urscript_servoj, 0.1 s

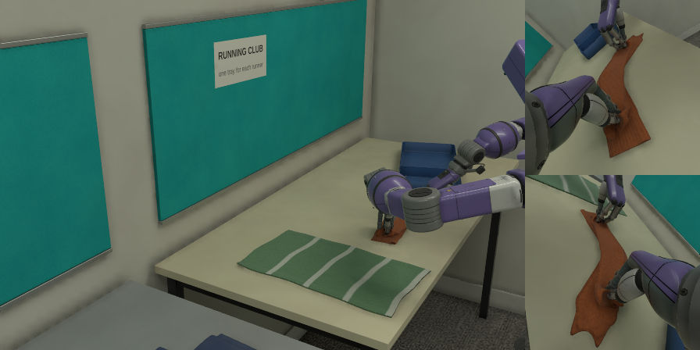R joints 121 60 -107 120 66 -40 23, 479 -133 24, 0 0 -100, 69 72 0, 0, tips 12 40 125, 21 49 125, 4 51 126, -13 47 122. L joints 107 48 -84 93 101 -54 -37, 539 117 24, 0 0 -100, -26 96 0, 0, tips 16 -39 126, 23 -51 126, 4 -49 125, -12 -47 122. Torso joints 345. Base. Camera -242 1672 823, 60 -72 -34, -77 -64 -2
servoj([2.1198, 1.0462, -1.8680, 2.0987, 1.1553, -0.6965, 0.4080]) # right
rq_move(255) # right
set_thumb([0.012, 0.040, 0.125]) # right
set_index([0.021, 0.049, 0.125]) # right
set_middle([0.004, 0.051, 0.126]) # right
set_ring([-0.013, 0.047, 0.122]) # right
servoj([1.8589, 0.8331, -1.4651, 1.6231, 1.7591, -0.9400, -0.6526]) # left
rq_move(255) # left
set_thumb([0.016, -0.039, 0.126]) # left
set_index([0.023, -0.051, 0.126]) # left
set_middle([0.004, -0.049, 0.125]) # left
set_ring([-0.012, -0.047, 0.122]) # left
set_torso([0.345])
set_base([0.000, 0.000, 0.0000])

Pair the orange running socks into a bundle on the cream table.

servoj([2.1201, 1.0507, -1.8686, 2.0992, 1.1593, -0.6951, 0.4020]) # right
rq_move(254) # right
set_thumb([0.017, 0.065, 0.114]) # right
set_index([0.020, 0.036, 0.119]) # right
set_middle([0.004, 0.043, 0.122]) # right
set_ring([-0.013, 0.048, 0.122]) # right
servoj([1.8567, 0.8346, -1.4642, 1.6202, 1.7609, -0.9401, -0.6580]) # left
set_thumb([0.018, -0.067, 0.114]) # left
set_index([0.019, -0.036, 0.120]) # left
set_middle([0.004, -0.043, 0.122]) # left
